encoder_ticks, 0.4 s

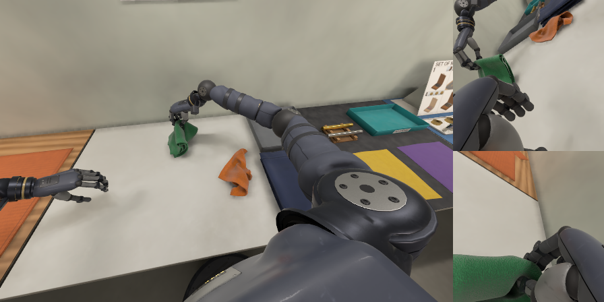R joints 67 39 -62 72 88 -51 -26, 688 -175 128, 14 16 -98, 66 72 22, 3, tips 17 43 122, 22 62 126, 4 60 125, -13 54 122, -27 56 109. L joints 67 47 -73 71 130 -72 -84, 558 196 87, -2 -31 -95, 7 95 -31, 50, tips 15 -14 125, 21 -79 126, 4 -80 126, -12 -80 122, -28 -82 110. Torso joints 663. Base. Head -34 49. Camera 115 -44 572, 54 -37 -75, -56 -83 0
2809,2491,1347,2872,3054,1470,1753,3,17,43,122,22,62,126,4,60,125,-13,54,122,-27,56,109,2809,2582,1217,2856,3528,1228,1092,50,15,-14,125,21,-79,126,4,-80,126,-12,-80,122,-28,-82,110,663,0,0,2048,1657,2603

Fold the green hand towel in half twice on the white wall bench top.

2795,2505,1355,2863,3071,1463,1722,0,20,70,107,19,40,118,4,50,121,-12,54,122,-27,56,109,2809,2582,1217,2856,3528,1228,1092,50,15,-15,125,21,-79,126,4,-79,126,-12,-80,122,-28,-82,110,663,0,0,2048,1659,2603
